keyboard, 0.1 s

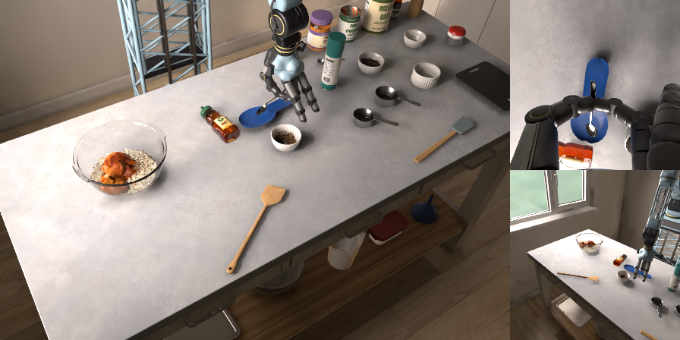R 109 1003 1215, -2 100 6, 74 5 -67, 0, tips 0 -12 158, 30 118 163, 0 5 160, -30 117 163. Camera 1959, 2 74 67, 100 -3 0

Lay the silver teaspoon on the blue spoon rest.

> f6 w1
